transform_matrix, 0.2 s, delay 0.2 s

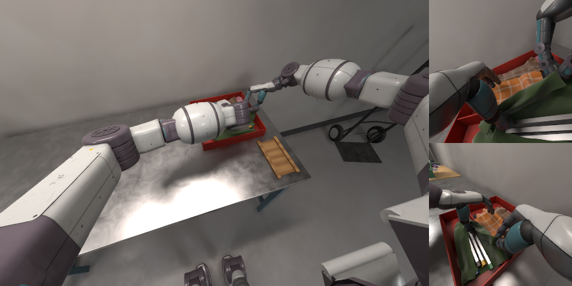R 740 -367 95, -32 40 -86, 78 63 0, 0, tips 22 54 151, 32 70 154, 6 67 153. L 743 -217 59, 24 -1 -97, -94 -25 -23, 100, tips 21 2 154, 30 -118 155, 6 -118 155. Base. Head -14 54. Camera 164 -18 673, 56 -14 -81, -25 -97 0
right matrix: -0.540 0.779 -0.317 0.740 0.670 0.626 0.399 -0.367 0.510 0.003 -0.860 0.095; gripper: 0.000; thumb: 0.022 0.054 0.151; index: 0.032 0.070 0.154; middle: 0.006 0.067 0.153
left matrix: 0.240 -0.940 0.241 0.743 -0.968 -0.250 -0.011 -0.217 0.071 -0.230 -0.971 0.059; gripper: 0.100; thumb: 0.021 0.002 0.154; index: 0.030 -0.118 0.155; middle: 0.006 -0.118 0.155
base: 0.000 0.000 0.000
head: -0.250 0.951

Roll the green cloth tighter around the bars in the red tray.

right matrix: -0.541 0.779 -0.317 0.740 0.669 0.627 0.399 -0.367 0.510 0.004 -0.860 0.096; thumb: 0.025 0.077 0.140; index: 0.029 0.049 0.145; middle: 0.007 0.059 0.149
left matrix: 0.241 -0.940 0.240 0.745 -0.968 -0.251 -0.011 -0.223 0.071 -0.230 -0.971 0.059; middle: 0.006 -0.119 0.155
head: -0.248 0.951
